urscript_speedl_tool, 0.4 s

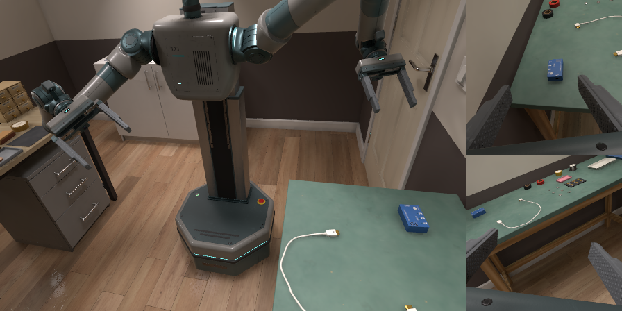R -369 383 629, 74 35 -57, -67 35 -66, 128. L 447 402 774, 7 54 -84, -100 9 -3, 93. Camera 641, -5 58 82, 100 8 0

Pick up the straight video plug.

speedl(in_tool([0.000, 0.001, 0.001, 0.00, 0.00, 0.00]), a=5) # right
rq_move(0) # right
speedl(in_tool([0.079, 0.008, 0.156, -0.42, -0.21, 0.55]), a=5) # left
rq_move(104) # left
